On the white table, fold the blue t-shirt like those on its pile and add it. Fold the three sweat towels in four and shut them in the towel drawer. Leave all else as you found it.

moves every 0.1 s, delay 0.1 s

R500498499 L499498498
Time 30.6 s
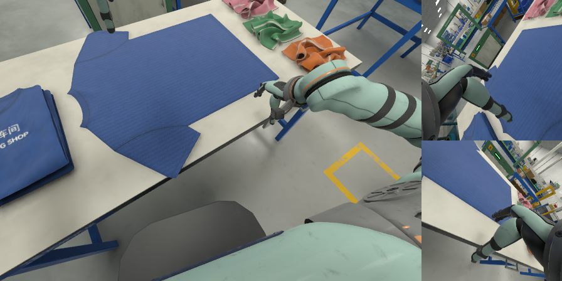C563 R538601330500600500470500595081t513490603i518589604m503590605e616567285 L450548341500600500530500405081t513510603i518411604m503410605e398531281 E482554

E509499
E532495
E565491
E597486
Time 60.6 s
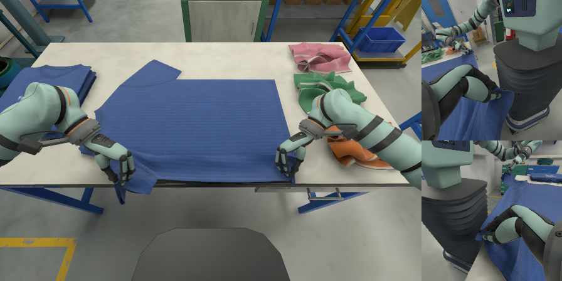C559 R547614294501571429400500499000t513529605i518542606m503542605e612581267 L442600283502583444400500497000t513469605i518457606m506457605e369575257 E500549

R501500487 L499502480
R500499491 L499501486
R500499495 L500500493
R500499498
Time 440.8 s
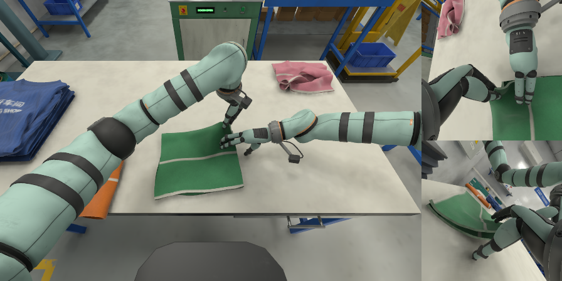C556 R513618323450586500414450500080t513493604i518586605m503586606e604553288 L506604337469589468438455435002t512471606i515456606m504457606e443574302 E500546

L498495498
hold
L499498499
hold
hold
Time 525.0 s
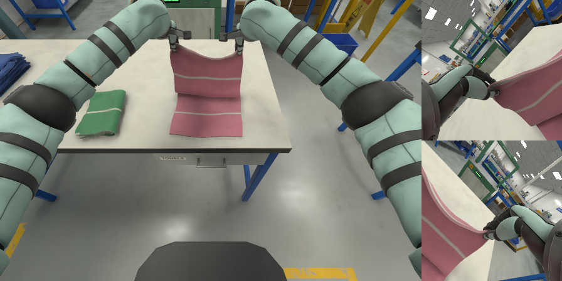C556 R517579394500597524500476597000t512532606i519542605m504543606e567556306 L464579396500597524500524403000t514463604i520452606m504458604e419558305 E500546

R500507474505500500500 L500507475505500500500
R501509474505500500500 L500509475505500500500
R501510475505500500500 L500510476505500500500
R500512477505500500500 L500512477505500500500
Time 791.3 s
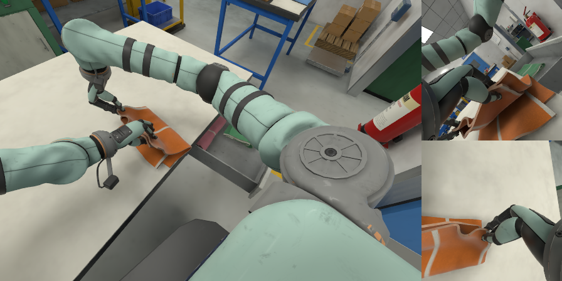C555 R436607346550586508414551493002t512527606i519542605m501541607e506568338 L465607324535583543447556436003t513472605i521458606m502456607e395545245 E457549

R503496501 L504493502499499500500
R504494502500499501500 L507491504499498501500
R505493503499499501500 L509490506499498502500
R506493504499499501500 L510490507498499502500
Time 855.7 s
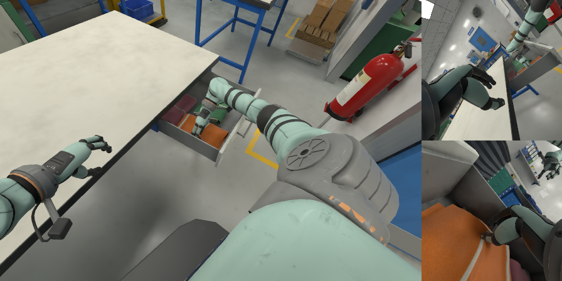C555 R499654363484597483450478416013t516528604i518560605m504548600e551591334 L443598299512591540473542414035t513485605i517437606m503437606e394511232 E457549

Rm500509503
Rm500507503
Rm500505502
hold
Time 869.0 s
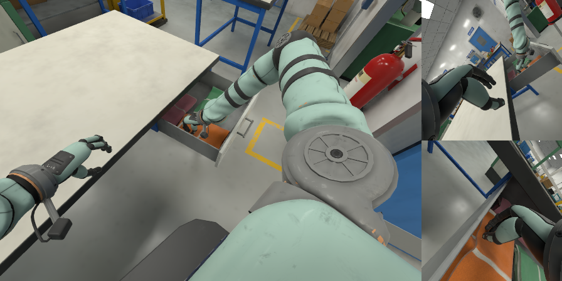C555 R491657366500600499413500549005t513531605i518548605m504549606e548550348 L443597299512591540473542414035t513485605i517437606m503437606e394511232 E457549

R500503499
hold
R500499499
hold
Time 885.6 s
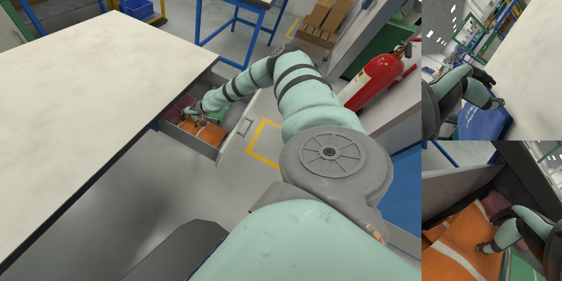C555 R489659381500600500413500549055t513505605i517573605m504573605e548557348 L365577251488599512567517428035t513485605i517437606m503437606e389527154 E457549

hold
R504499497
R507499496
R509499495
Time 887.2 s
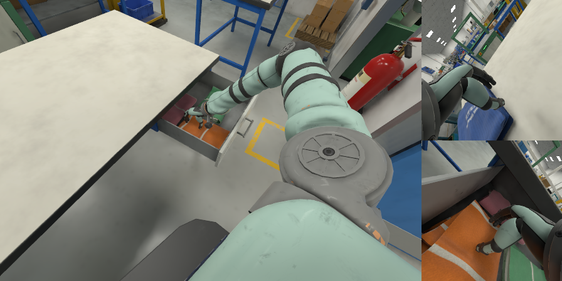C555 R494657379498600501413498549055t513505605i518572606m503573606e552554347 L365577251488599512567517428035t513485605i517437606m503437606e389527154 E457549

R492496503501500499500
R490498504501500498500i500501500
R489497506501500498500
R489497506501500498500
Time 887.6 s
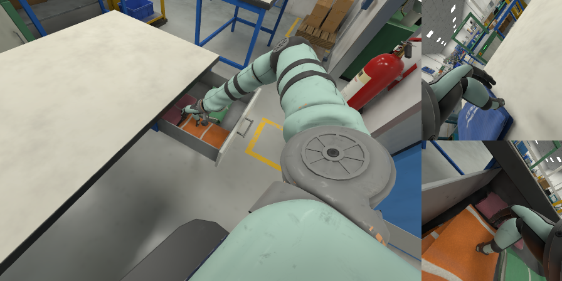C555 R490656381499600502413498548055t513505605i518573606m503573606e548553348 L365577251488599512567517428035t513485605i517437606m503437606e389527154 E457549

R493498503501500498500
hold
hold
hold
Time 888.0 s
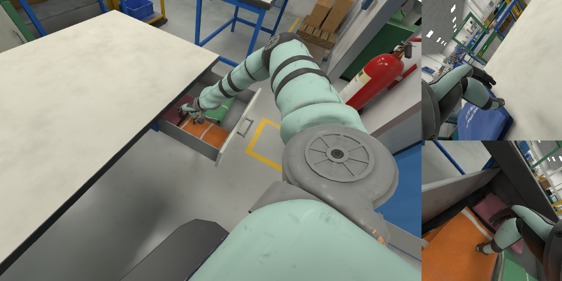C555 R487655383502600503413500548055t513505605i518573606m503573606e543551349 L365577251488599512567517428035t513485605i517437606m503437606e390527154 E457549

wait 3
R500499500
hold
R501499499
hold
hold
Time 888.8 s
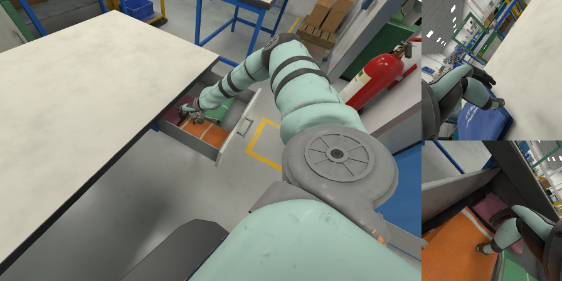C555 R487656383502600503413500548055t513505605i518573606m503573606e543552349 L365577251488599512567517428035t513485605i517437606m503437606e390527154 E457549

R500502499499500498500
R500504499499500495500
R500504499499500494500
R499504500499500494500m500501500
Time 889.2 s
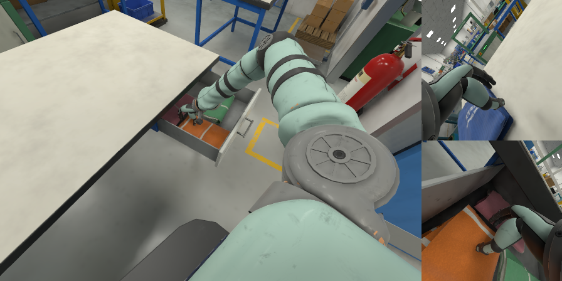C555 R487657383506600502413505548055t513505605i518573606m503573606e540551349 L365577251488599512567517428035t513485605i517437606m503437606e389527154 E457549

R499504500499500494500
R500503500499500495500
R500503499498500495500
R500503499497500494500
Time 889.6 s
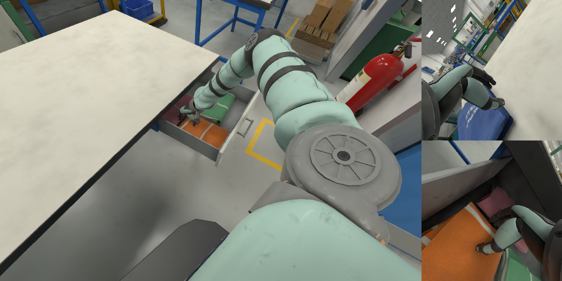C555 R487660383514599500413513548056t513505605i518573606m503573606e532551349 L365577251488599512567517428035t513485605i517437606m503437606e390527154 E457549

R500503499497500494500
R500503500498500495500
Ri500500499
R501501499
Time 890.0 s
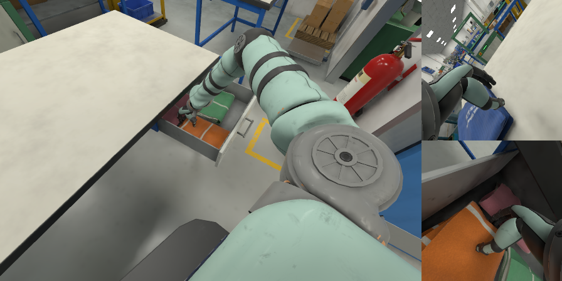C555 R487661383522597496415521548055t513505604i518572606m503573606e526551349 L365577251488599512567517428035t513485605i517437606m503437606e390527154 E457549

Rt500501500m500500499
hold
R502500499499500499500t500503500i500496501m500497500
R503501498t500505500i500494500m500495500
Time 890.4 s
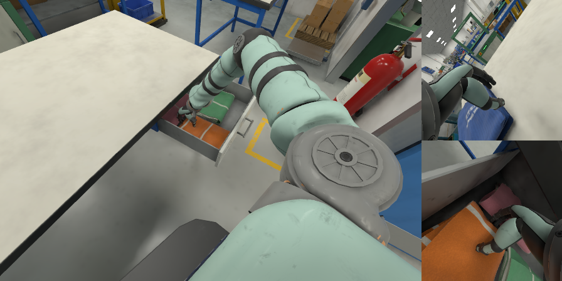C555 R487661383522597496415522548054t513506604i518572605m503573605e525551348 L365577251488599512567517428035t513485605i517437606m503437606e390527154 E457549

R503501498499500498500t500505500
R504501498498500497500t500505500i500495500m500495500
R504500498498500497500t500505500i500495500m500495500
R504500497498500497500t500505500m500495500
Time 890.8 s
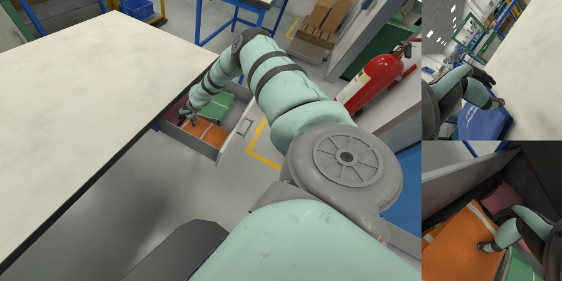C555 R488661383525597494415525547045t513510604i518566605m503567605e525551348 L365577251488599512567517428035t513485605i517437606m503437606e390527154 E457549

R504500497498500496500t500504500i500495500m500495500
R504500498498500496500t500504500m500496500e496503499
R503500498498500496500t500504500i500496500m500496500e498504499
R503500498497500495500t500504500m500496500
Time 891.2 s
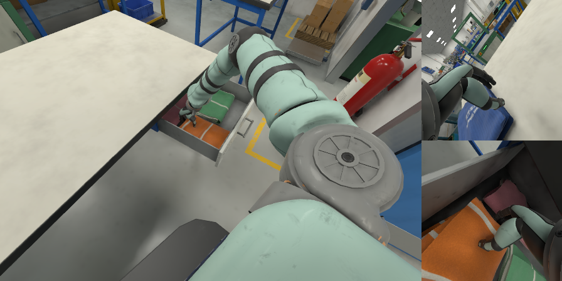C555 R490662382530595491417531546034t513514604i518560605m503562605e523551348 L365577251488599512567517428035t513485605i517437606m503437606e390527154 E457549

R503500498497500494500t500504500i500497500m500496500
R503500498497500494500t500505500i500497501m500496500
R503500498496500493500t500505500m500496500
R503500498495500492500t500505500i500497501m500496501e496510499
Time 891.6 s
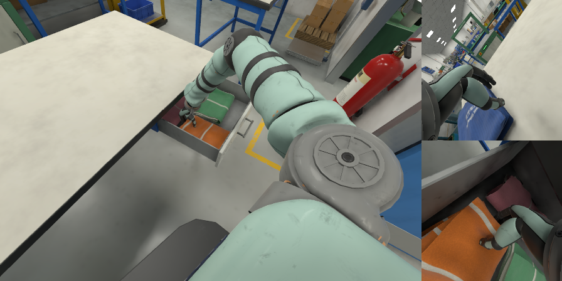C555 R490662381539591486420540545026t512518605i518556605m503557605e520551347 L365577251488599512567517428035t513485605i517437606m503437606e390527154 E457549

R504501498495499492500t500506500i500496500m500496500
R505500498t501506500i500495500m500495500
R504499498t501507500i500495500m500494500e503502500
R504497498500500499500t501507500i500495500e505501501
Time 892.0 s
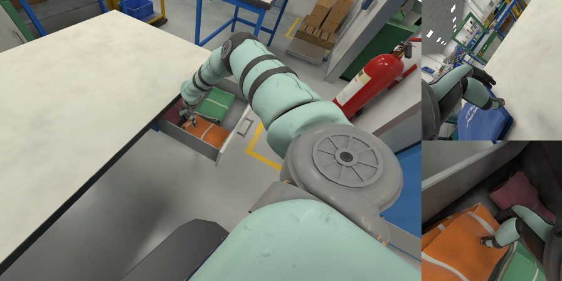C555 R492661380546587482424550542018t512521605i518552606m503552606e520553347 L366577251488599512567517428035t513485605i517437606m503437606e390527154 E457549

R503496498t501508500i500494500m500494500e505500501
Rt501504499i500493499m500493499e504501500
R501497499i500492499m500493499
Ri500491499m500492499
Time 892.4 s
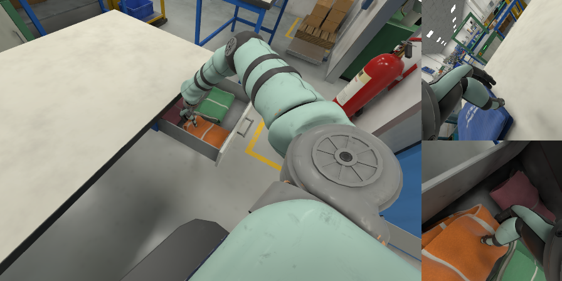C555 R493661380547586482424550542015t512521606i518549606m503549607e521553347 L366577251488599512567517428035t513485605i517437606m503437606e390527154 E457549

R501497499i500492499m500492499e504503500
Ri500492498m500492499e505503500
R501498499t501510498i499494498m501496498
R501498499t502519496i498491497m501494497
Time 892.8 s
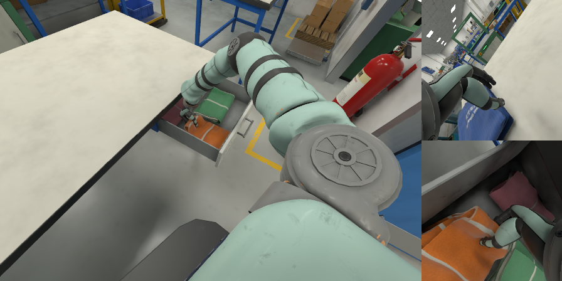C555 R493660380547586482424550542013t512518606i519543606m503543607e523553348 L365577251488599512567517428035t513485605i517437606m503437606e390527154 E457549

Rt503527492i498487494m501492495e504503501
Rt503529491i498485493m501491495
hold
hold
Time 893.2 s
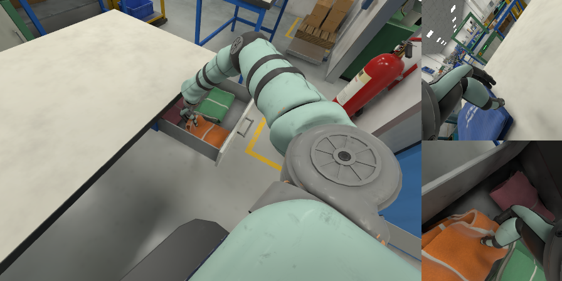C555 R493660380547586482424550542010t511520605i519543606m504543606e524553348 L366577251488599512567517428035t513485605i517437606m503437606e390527154 E457549

hold
R503493498499501500500i497486494
R505488497497502499500
R508482495495502498500e513493502
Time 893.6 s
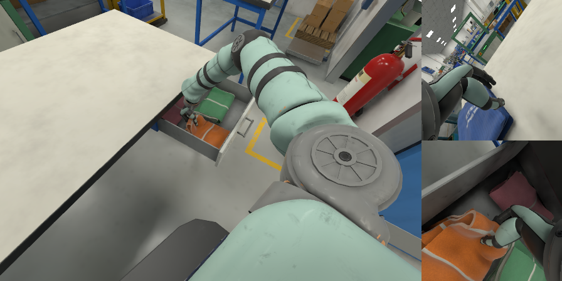C555 R494658379547586480425551542010t512521605i520542606m505544606e525552348 L366577251488599512567517428035t513485605i517437606m503437606e390527154 E457549

R511477494494502498500t503528491i495486494m500490495e519491502
R512473494496502499500e522487502
R513471494497501499500m499490495e523484501
R512470493498500498500e522483500
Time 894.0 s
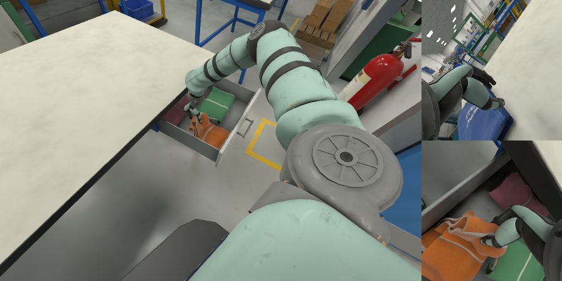C555 R498649377548584474427555541010t512520605i520541605m506543606e533547349 L365577251488599512567517428035t513485605i517437606m503437606e389527154 E457549

R511469493e522484499
R510468494
R508467495
R507467496499500499500
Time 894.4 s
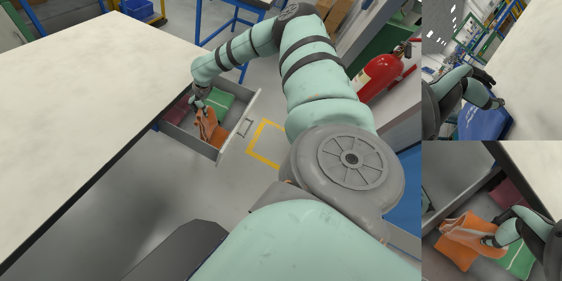C555 R502635375549583473428556540010t512520606i520541605m503543606e543538348 L365577251488599512567517428035t513485605i517437606m503437606e389527154 E457549

R506467497
R505467497
R505466496
R504466497
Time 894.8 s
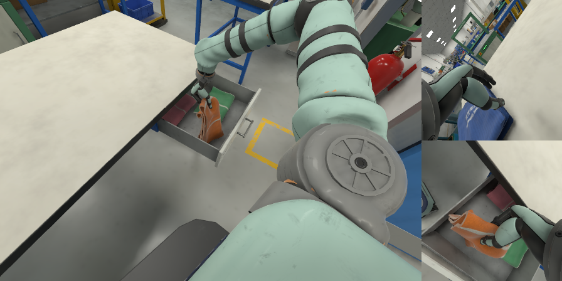C555 R505621373550582473428557540010t512520606i520541605m503543606e551530346 L365577251488599512567517428035t513485605i517437606m503437606e389527154 E457549

R502467498
R501468497
R499467495499501500500
R496465492499502500500e502484494
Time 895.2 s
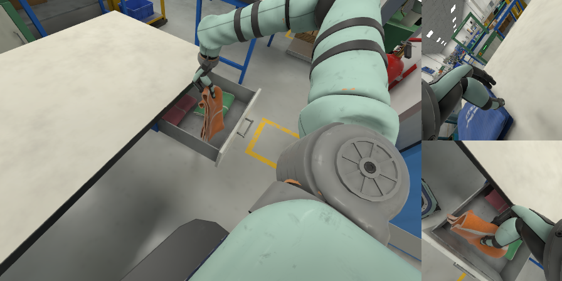C555 R505607372550582472428557540010t512520606i520541605m503543606e556524343 L365577251488599512567517428035t513485605i517437606m503437606e389527154 E457549

R493465488500502499500e500484494
R491466485500502499500
R490469483
R488473481499502500500
